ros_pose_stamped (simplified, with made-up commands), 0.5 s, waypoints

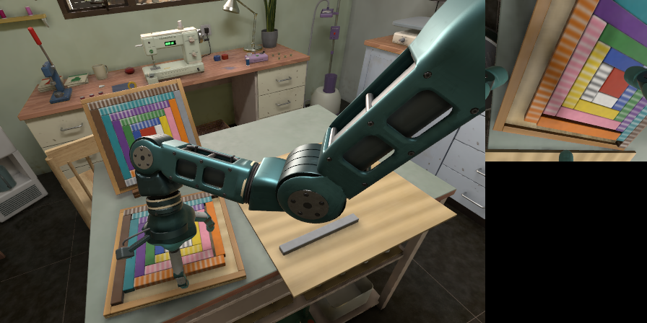R 446 234 91, 20 -9 -98, 85 -48 22, 132, tips 0 -74 153, 64 37 153, -65 37 153. Base. Camera 73 330 583, 64 -48 -60, -64 -76 -7
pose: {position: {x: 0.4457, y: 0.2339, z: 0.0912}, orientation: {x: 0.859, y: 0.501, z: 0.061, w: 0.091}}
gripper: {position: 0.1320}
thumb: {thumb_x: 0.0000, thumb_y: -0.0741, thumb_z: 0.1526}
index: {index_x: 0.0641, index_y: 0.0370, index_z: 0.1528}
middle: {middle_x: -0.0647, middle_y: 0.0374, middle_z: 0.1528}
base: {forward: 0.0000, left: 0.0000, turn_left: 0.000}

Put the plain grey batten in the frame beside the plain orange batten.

pose: {position: {x: 0.3992, y: 0.1340, z: 0.0820}, orientation: {x: 0.960, y: 0.279, z: 0.024, w: 0.025}}
gripper: {position: 0.0988}
thumb: {thumb_x: 0.0000, thumb_y: -0.0619, thumb_z: 0.1527}
index: {index_x: 0.0452, index_y: 0.0259, index_z: 0.1527}
middle: {middle_x: -0.0477, middle_y: 0.0277, middle_z: 0.1528}
